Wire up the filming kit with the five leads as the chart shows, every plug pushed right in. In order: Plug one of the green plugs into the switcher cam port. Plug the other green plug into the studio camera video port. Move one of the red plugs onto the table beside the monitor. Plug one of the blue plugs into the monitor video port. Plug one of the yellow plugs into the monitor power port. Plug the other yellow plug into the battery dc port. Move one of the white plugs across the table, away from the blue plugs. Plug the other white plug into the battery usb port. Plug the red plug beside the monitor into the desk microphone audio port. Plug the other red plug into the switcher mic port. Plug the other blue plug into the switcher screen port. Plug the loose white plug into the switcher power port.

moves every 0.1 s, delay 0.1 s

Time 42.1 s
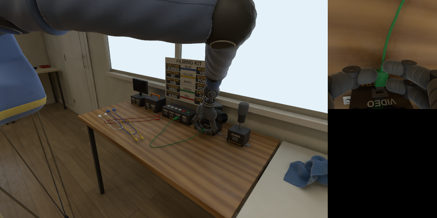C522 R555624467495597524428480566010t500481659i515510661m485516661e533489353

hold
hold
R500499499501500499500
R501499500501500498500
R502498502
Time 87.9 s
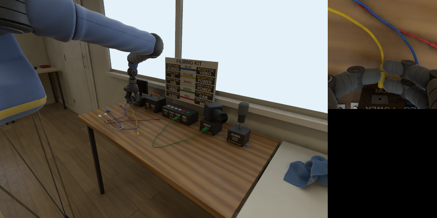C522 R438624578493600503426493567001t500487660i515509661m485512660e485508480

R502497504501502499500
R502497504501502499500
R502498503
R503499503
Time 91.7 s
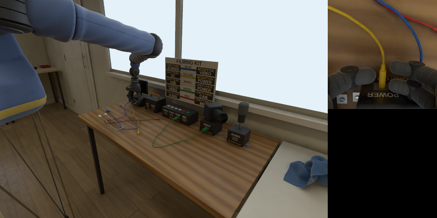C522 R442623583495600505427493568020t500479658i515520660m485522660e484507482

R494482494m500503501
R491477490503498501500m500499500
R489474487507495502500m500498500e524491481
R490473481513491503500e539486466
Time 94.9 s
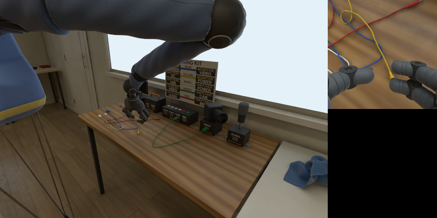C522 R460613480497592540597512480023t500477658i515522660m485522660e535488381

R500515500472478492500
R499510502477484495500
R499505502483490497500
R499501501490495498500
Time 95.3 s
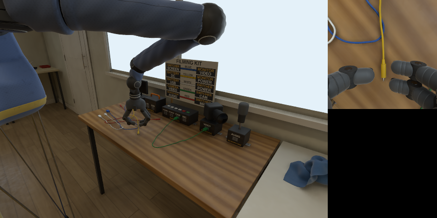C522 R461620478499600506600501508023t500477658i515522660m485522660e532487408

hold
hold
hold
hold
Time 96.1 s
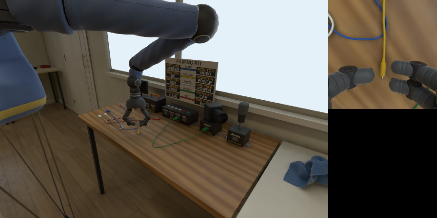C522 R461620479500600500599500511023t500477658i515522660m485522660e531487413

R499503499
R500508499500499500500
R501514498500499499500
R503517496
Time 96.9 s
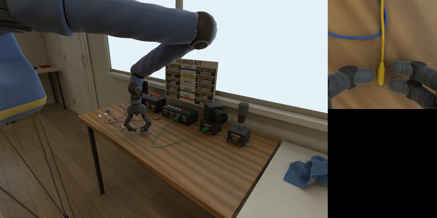C522 R462631478501600499599499511023t500477658i515522660m485522660e530494413

R499506500
R499503499
Rt500500501
Ri500500501
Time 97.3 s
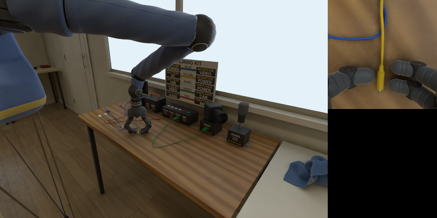C522 R462633478501600500599499511022t500477658i515522659m485521659e530495413

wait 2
Rt500504501i500496501m500496501
hold
R498503499t500504501i500495501m500496501
Rt500503500i500495500m500495500
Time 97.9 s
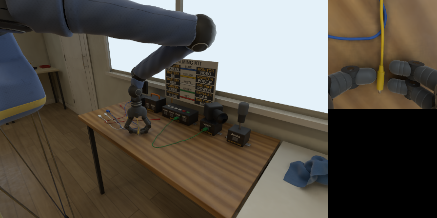C522 R462633478501600500599499511015t500480658i515518660m485518660e530495413

Rt500503501
Ri500495501m500496501
Rt500503501i500496501m500496501
Rt500503501i500496501m500496501
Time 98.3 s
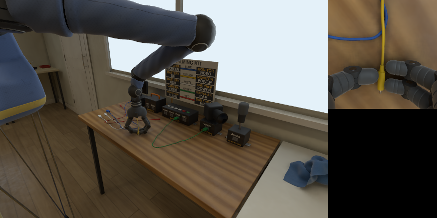C522 R462633478501600500599499511007t500483658i515513660m485513660e530495413

Rt500503500i500495500m500496500
Rt500498500i500499500m500501500
Rt500505498i500496498m500496498
Rt500511495i500492496m500491496
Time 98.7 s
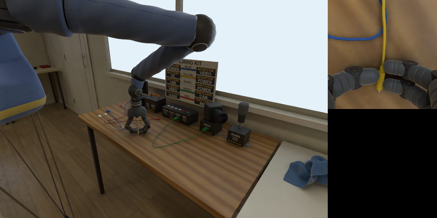C522 R462633478501600500599499511005t500484657i515510659m485512659e530495413

Rt500516492i500488494m500487494
Rt500514492m500488494
Rt500511493i500490495m500490495
Rt500509495i500492496m500491496
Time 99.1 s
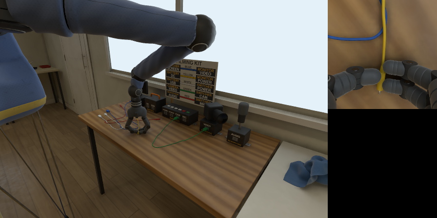C522 R462633478501600500599499511001t500486657i515510659m485511659e530495413

Rt500507497i500494498m500493498
Rt500504499i500496499m500495499
Rt500502500i500497500m500497500
R499502499
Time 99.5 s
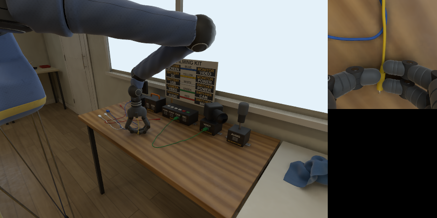C522 R462633478501600500599499511002t500486657i515510659m485511659e530495413

R499501499
R499499499
R499496499i500497499
R498491499i500498499m500497499
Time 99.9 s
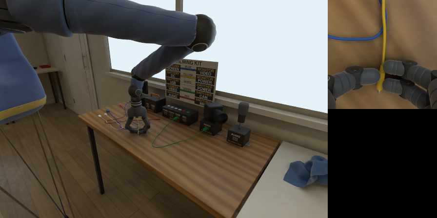C522 R462632478501600500599499511003t500485658i515510660m485511660e530494413

R498484499501500500500e503490494
R498479499502501500500i500497499m500497499
R499474499506504500500
R498471499512509501500t500504498m500496498
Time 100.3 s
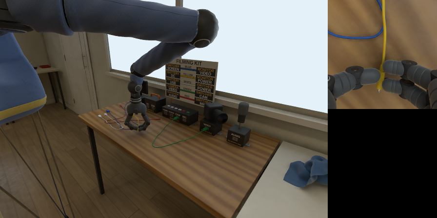C522 R462624478501600504600499509002t500485658i515509660m485511660e532490408

R497469502518516504500e513488442
R495468507523522508500t500506497i500496498m500495498e510493429
R492469513525527512500e507501424
R490475518525530517500t500507496i500495497
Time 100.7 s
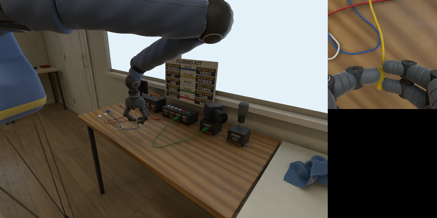C522 R460611482497594534597511479002t500485659i515509660m485510660e535487383

R488479524523533523500i500494497m500494497
R487485528520538530500
R486489531516540536500t500508496m500493497
R487492530508537536500e499511494
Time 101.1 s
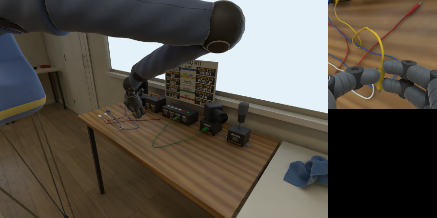C522 R454604494490578562560554441002t500486659i515509660m485510660e534494367

R487493529502533534500t500509495i500493496m500493496e500507510
R487494529498530532500e500507516
R488495527496529531500t500510494i500492495m500492495e499507519
R489495527495528530500e499506521
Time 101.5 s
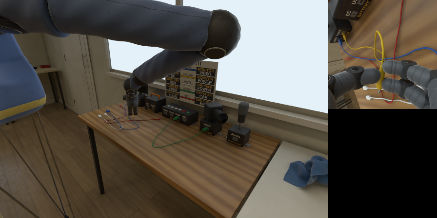C522 R450602507485573567496567426002t500486659i515509660m485510660e534497375

R490497528494528530500e499506522
R493498529493529530500t500511493i500491495m500491495
R494500529492529530500
R497503529491530530500t500512492i500490494m500490494
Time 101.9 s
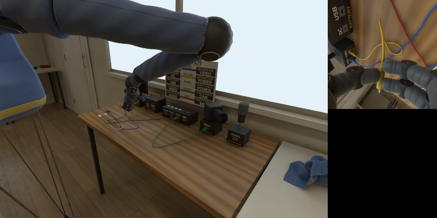C522 R447602520481572567438544435001t500486659i515509660m485510660e534500386

R499504530491530530500
R501504530489530528500e495516520
R503506527486529524500t500514492i500489494m500489494e494515525
R504507525484528521500
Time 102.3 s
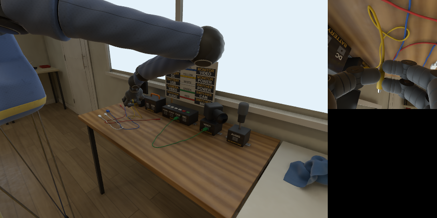C522 R448605532480575563405502468001t500486659i515509660m485510660e531506397

R505507525481528517500
R505507524479527514500t500515490i500488492m500487493
R505508523478527511500
R505510522475526507500e480494565
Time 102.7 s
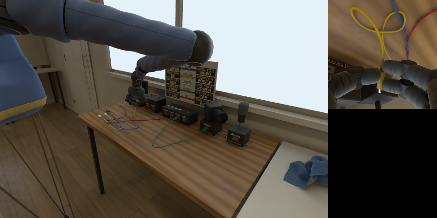C522 R451610542484587547404476512001t500486659i515509661m485510661e527507416

R506512522473526504500e472492575
R506514521472525501500
R506517517473523497500t500516489i500487491m500486492
R506517514476518495500e457497570
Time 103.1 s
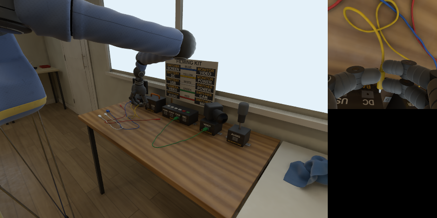C522 R455617551492598515417485554001t500486659i515509661m485510661e514505447

R505515510482512495500e464491555
R506512508489507496500e474487539
R507509506e484491524
R506505505499500498500e491494513
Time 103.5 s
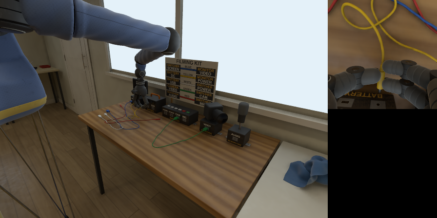C522 R458623554497600498424499566001t500486659i515509661m485510661e503501463

R503502503
R502500502
R500499501
hold
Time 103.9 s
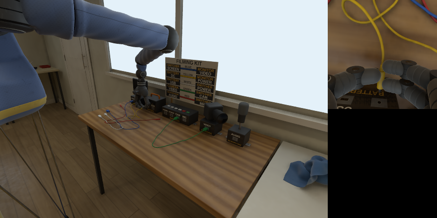C522 R459624555498600498424500565001t500486659i515509661m485510661e502500465

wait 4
R499498499
hold
R499498499
hold
R499499499
R499499500
R501499502500502500500
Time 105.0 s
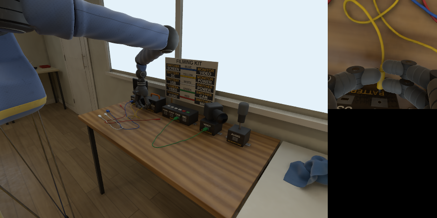C522 R459624555498600498424500565001t500486659i515509661m485510661e502500465

R502498503500503500500
R502499504499503500500
R502499504499503500500
R501499504500503500500
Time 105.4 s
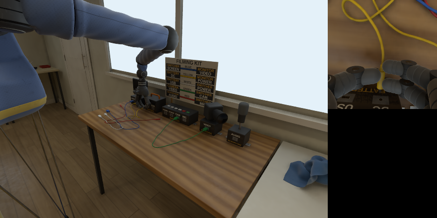C522 R461624557497600497427500568001t500486659i515509661m485510661e501501466

R501498503
R502498503500501499500
R503499503
R503499504
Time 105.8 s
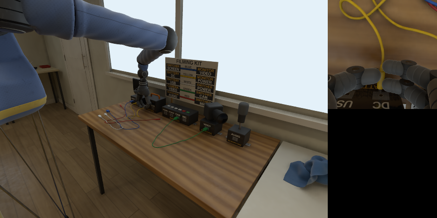C522 R462624559498600497429500570001t500486659i515509661m485510661e500501467

R503498503
R503498503
R504498504
R505498504
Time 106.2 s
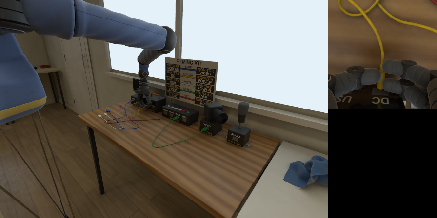C522 R463624560498600497428500570001t500486659i515509660m485511661e500501468

R505498504
R499499499
hold
R499499498
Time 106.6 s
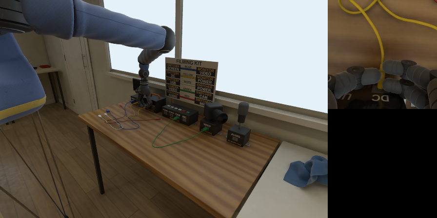C522 R463624561498600497428500570001t500486659i515509660m485511661e500501468

hold
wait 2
R500499499
R502499500
R503498502
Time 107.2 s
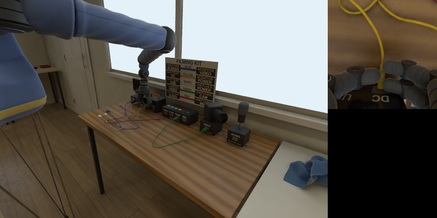C522 R463624561498600497428500570001t500486659i515509660m485511661e500501468

R505498503
R506499505
R507499506
R506499505
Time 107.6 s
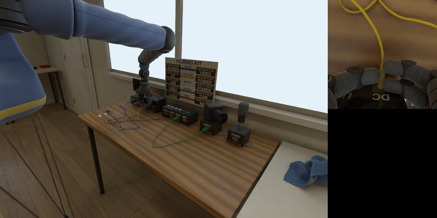C522 R464624561498600497428500570001t500486659i515509660m485511661e499501468

hold
R499499499
hold
R500499499
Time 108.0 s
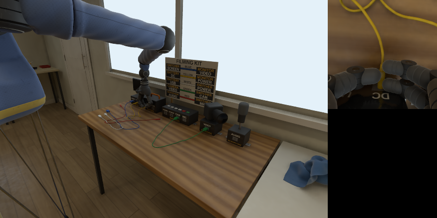C522 R464624561498600498428500569001t500486659i515509660m485511661e499501468

hold
hold
hold
R499498499500500500500
hold
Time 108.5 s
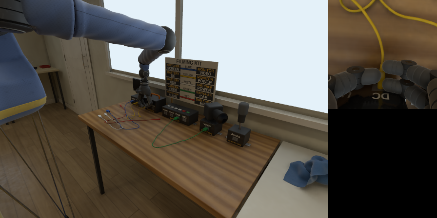C522 R464624561498600498428500569001t500486659i515509660m485511661e500501468

hold
hold
R499498499500500500500
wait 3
Ri500486492
Rt500512492i500490494m500489494
Rt500503497i500500497m500499497
Rt500494499i500509499m500507499
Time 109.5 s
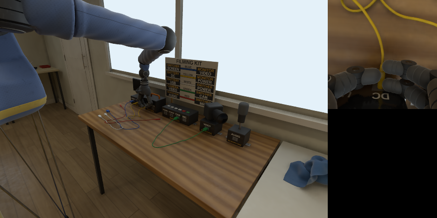C522 R464624561498600498427500569001t500486659i515509660m485511661e500501468

Rt500492500i500511500m500509500
Rt500491501i500510501m500509500
Rt500496501i500504501m500505501
Rm500501500
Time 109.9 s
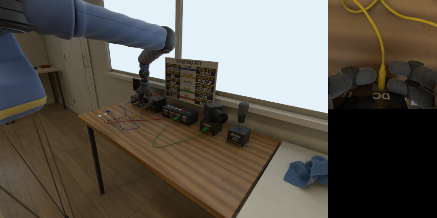C522 R464624561498600498428500569020t500478659i515520660m485520660e500501468

Rt500501500
R499495499500501500500m500499500
R499491498t500498500i500502500m500502500
R495484495500501500500t500495500i500505500m500504500
R491477492501500501500e507479497
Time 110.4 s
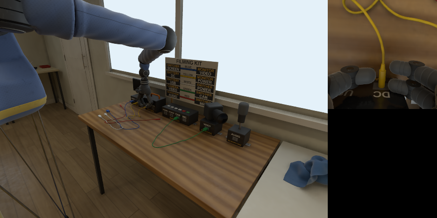C522 R464622561498600498428500570021t500478659i515521660m485521660e501499466

R486468487507497502500m500503500e520474482
R481463482514494503500e534480460
R471469479522489505500
R460478481528485506500
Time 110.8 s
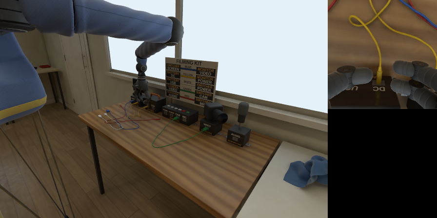C522 R457609555495599512424488564028t500474659i515525660m485524660e514491451

R453489484531481506500
R450497487532478504500
R449500489531477502500e517534447
R448501490528476500500e509533460
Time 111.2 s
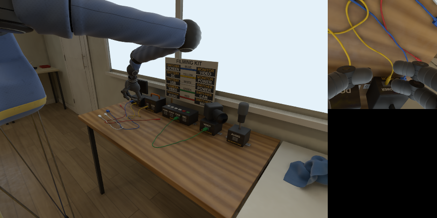C522 R437605550480585549411463528028t500474659i515525660m485525660e524501428

R447501490521476496500e501524483
R446502490512477492500
R448502493502479488500
R453504495495481484500
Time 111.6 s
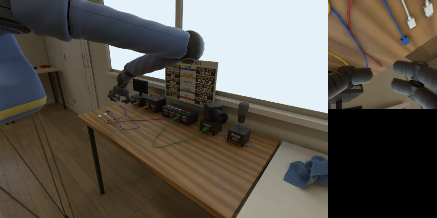C522 R414606546468574559406469487028t500474659i515525660m485525660e521507432

R459504496491482482500e470477566
R467508497488483482500e463473570
R475511498486485482500e458475568
R479513498485485482500e452477566
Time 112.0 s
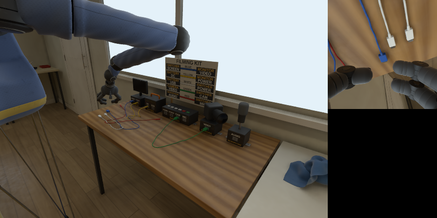C522 R398610545475588540407490465028t500474659i515525660m485525660e506497460

R485515499483485483500e447479563
R490517502481486483500e441483561
R494517502481488485500e442488553
R497511502484492488500
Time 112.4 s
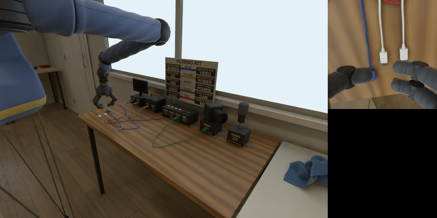C522 R393617544491599513416499446028t500474659i515525660m485525660e484490485

R499506500489496492500
R499501500495498496500
hold
hold
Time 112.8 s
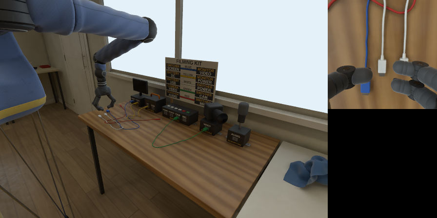C522 R393620544499600500419499441028t500474659i515525660m485525660e476489491

hold
hold
hold
R499499500
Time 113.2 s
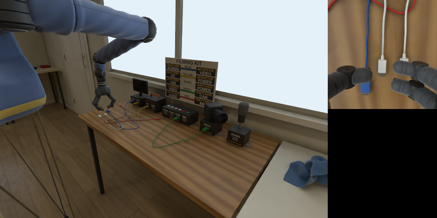C522 R393620544499600500419499441028t500474659i515525660m485525660e476489491

hold
hold
R499504499499500500500
R499509499499499501500
R499514499497498503500
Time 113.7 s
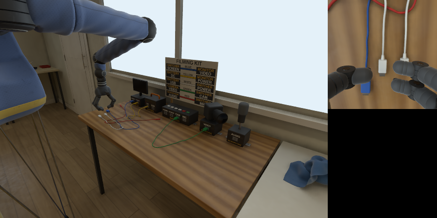C522 R393622544499600499419498441028t500474659i515525660m485525660e476491491

R500516498496498505500
R500517498497499504500
R499516499499499502500
R498513499
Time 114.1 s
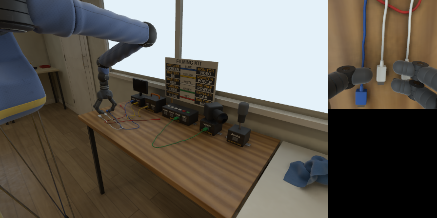C522 R393629544494600494421491439028t500474659i515525660m485525660e476496490

R498510499
R499506499
R499504499t500500501
R498504499
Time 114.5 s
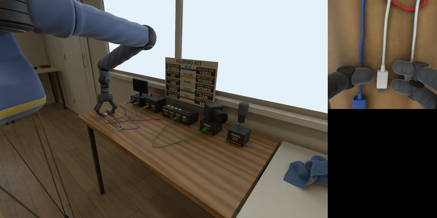C522 R393632544494600495421492439028t500474657i515525660m485524660e476498490

hold
Rt500500502
Rt500499503
hold
R498504499
R498505499t500503502i500495499m500496500
Rt500504502i500495500
Rt500499501i500495500m500495500
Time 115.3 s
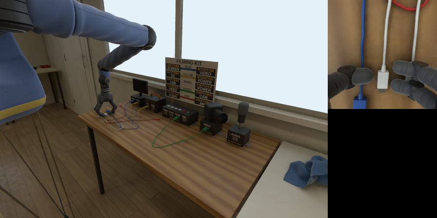C522 R394632544494600495421492439024t500476657i515523660m485523660e476498490

R497505498i500495500m500495500
Ri500495500m500495500
Ri500495500m500495500
Ri500495500m500496500
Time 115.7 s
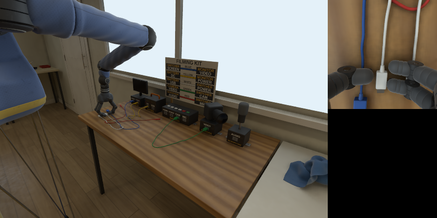C522 R394633544494600495421492439019t500475656i515516660m485517660e476498490

Ri500495500m500495500
Rt500499502i500495500m500495500
Ri500495500m500495500
Ri500495500m500495500
